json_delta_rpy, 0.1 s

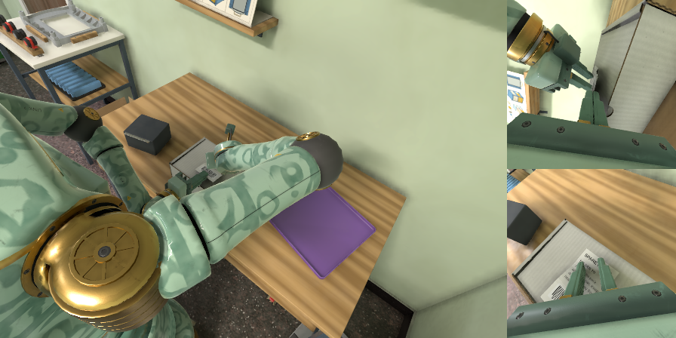R 531 -72 101, 48 42 -77, 67 -74 1, 24. L 442 -62 103, 98 -12 -13, -13 2 -99, 0. Base. Camera 31 -388 779, 59 24 -77, 49 -87 11

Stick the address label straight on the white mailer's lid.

{"right": {"position": {"x": -0.6, "y": -0.2, "z": -0.1}}}
